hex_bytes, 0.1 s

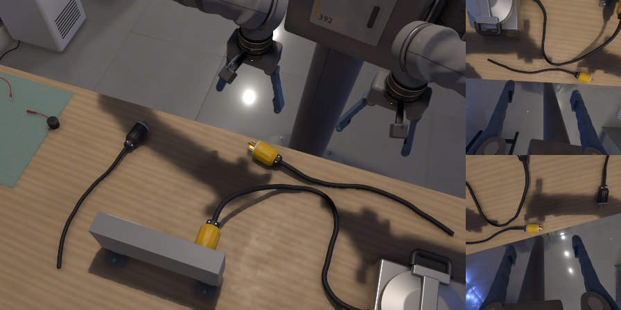R 56 747 571, 0 100 0, -91 0 42, 124. L 310 733 459, 0 100 0, -91 0 41, 124. Camera 1014, 2 87 49, 100 -2 0

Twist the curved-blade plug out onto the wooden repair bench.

87F7FA8278128167E4529800800800800800800000
